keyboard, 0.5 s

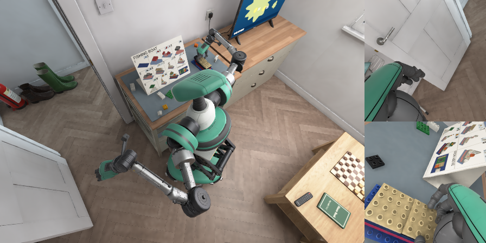R 212 986 1119, 6 100 -3, -82 3 -57, 33, tips 15 14 111, 16 78 110, 6 45 64, -10 43 57, -22 41 51. L -281 789 153, 0 100 -1, 100 0 9, 96, tips 15 12 123, 21 -106 124, 4 -106 125, -13 -107 122, -28 -104 102. Base. Camera 1054, 4 88 46, 100 -4 0

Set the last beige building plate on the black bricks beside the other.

R> d3 f2 s1 i1 j2 x15
